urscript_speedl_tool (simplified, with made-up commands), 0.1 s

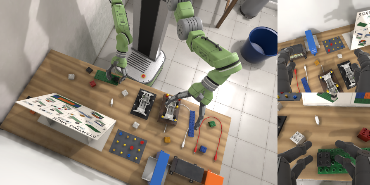R -94 1041 462, -22 71 -67, -95 1 31, 49, tips 18 -33 147, 18 33 146, -18 33 146, -18 -33 147. L 217 726 175, -46 72 -52, -75 0 66, 126, tips 18 74 147, 18 -74 147, -18 -74 147, -18 74 147. Base. Camera 1088, 5 94 34, 100 -5 0

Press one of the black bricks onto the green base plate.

right: speedl(in_tool([0.021, -0.073, -0.019, 0.00, 0.00, 0.00]), a=5)
right: rq_move(156)
right: set_thumb([0.000, 0.000, 0.000])
right: set_index([0.000, 0.000, 0.000])
right: set_middle([0.000, 0.000, 0.000])
right: set_ring([0.000, 0.000, 0.000])
left: speedl(in_tool([0.000, 0.000, 0.000, 0.00, 0.00, 0.00]), a=5)
left: rq_move(0)
left: set_thumb([0.000, 0.000, 0.000])
left: set_index([0.000, 0.000, 0.000])
left: set_middle([0.000, 0.000, 0.000])
left: set_ring([0.000, 0.000, 0.000])
set_base([0.000, 0.000, 0.00])
